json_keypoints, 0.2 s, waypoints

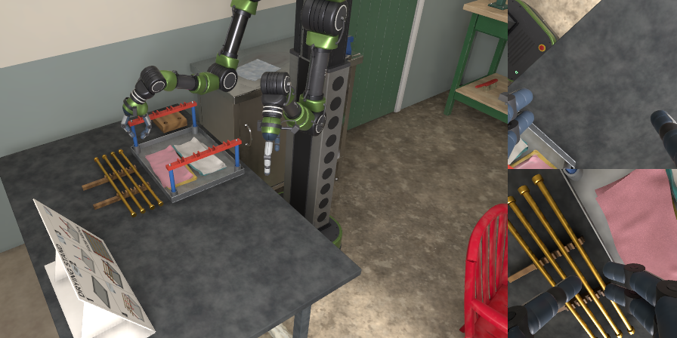R 646 -152 978, 9 0 -100, -90 42 -8, 20, tips 0 -19 145, 12 19 146, -12 18 146. L 404 374 1078, 0 0 -100, 71 71 0, 113, tips 0 66 146, 12 -64 146, -12 -64 147. Base. Camera 1105 1302 1918, -45 -66 -61, -82 57 0
{"right": {"points": [635.4, -151.9, 1097.6, 664.0, -160.9, 979.7, 627.5, -143.9, 976.4], "thumb": [0.0, -19.0, 145.1], "index": [11.5, 18.6, 146.1], "middle": [-11.5, 18.4, 146.2]}, "left": {"points": [403.9, 374.1, 1197.5, 450.8, 421.2, 1077.6, 356.8, 327.7, 1077.4], "thumb": [0.0, 65.7, 145.7], "index": [11.5, -64.0, 146.4], "middle": [-11.5, -64.0, 146.8]}, "base": [0.0, 0.0, 0.000]}

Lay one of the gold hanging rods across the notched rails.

{"right": {"points": [651.5, -133.4, 1078.8, 680.7, -138.2, 961.2, 646.9, -128.3, 957.7], "thumb": [0.0, -16.6, 145.1], "index": [11.5, 16.6, 146.1], "middle": [-11.5, 16.5, 146.2]}, "left": {"points": [403.8, 373.7, 1197.6, 450.7, 420.9, 1077.8, 356.7, 327.4, 1077.5], "thumb": [0.0, 64.7, 145.8], "index": [11.5, -64.1, 146.3], "middle": [-11.5, -64.5, 146.7]}}
